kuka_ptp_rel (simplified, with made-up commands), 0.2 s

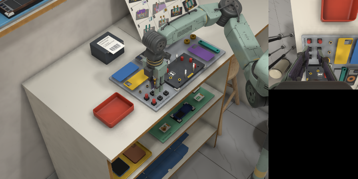R joints 34 109 -78 115 112 -93 -6, 599 188 931, 0 -1 -100, 100 -1 0, 25. Torso joints 603. Base. Camera -126 984 2080, 50 -46 -73, -72 -69 -5

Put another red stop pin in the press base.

PTP_REL {A1 -3.80, A2 -0.98, A3 -0.32, A4 -0.10, A5 -1.03, A6 -0.22, A7 3.56}
